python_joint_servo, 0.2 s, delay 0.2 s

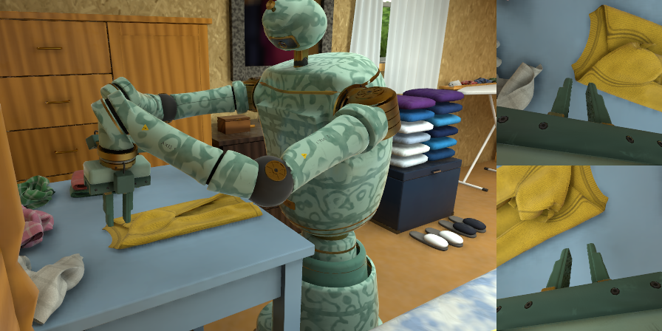R joints 97 23 -71 85 122 -115 19, 590 -70 900, 5 20 -98, 98 -20 1, 25. L joints 85 10 -43 68 109 -139 9, 650 98 892, 7 -17 -98, -99 -11 -5, 22. Torso joints 192. Base. Camera 754 806 1204, -47 -83 -30, -87 50 -1
right.servo_j([1.691, 0.395, -1.232, 1.475, 2.128, -2.010, 0.337])
right.gripper.move(0.025)
left.servo_j([1.480, 0.182, -0.743, 1.179, 1.901, -2.424, 0.161])
left.gripper.move(0.022)
torso.move(0.192)
base.move(0.000, 0.000, 0.000)

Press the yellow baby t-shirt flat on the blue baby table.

right.servo_j([1.659, 0.100, -1.187, 0.992, 1.963, -1.978, -0.074])
left.servo_j([1.447, 0.129, -0.716, 1.083, 1.781, -2.361, -0.034])
